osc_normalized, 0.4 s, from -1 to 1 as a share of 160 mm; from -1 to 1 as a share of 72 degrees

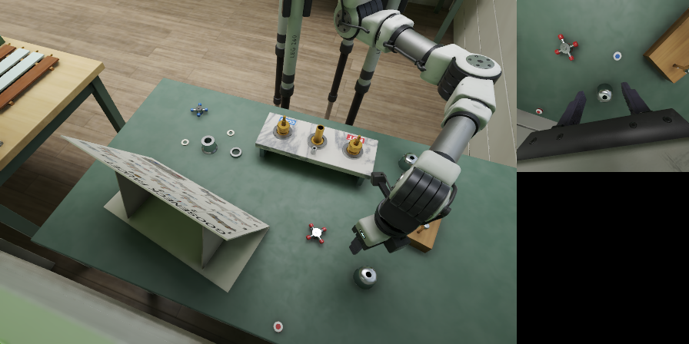R 847 -78 110, -1 -1 -100, -29 96 -1, 65. Base. Camera 1040 -330 719, -54 3 -84, 6 100 0

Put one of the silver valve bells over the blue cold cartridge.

[0.272, 0.048, -0.263, -0.004, 0.000, 0.017, -0.18, 0.000, 0.000, 0.000]
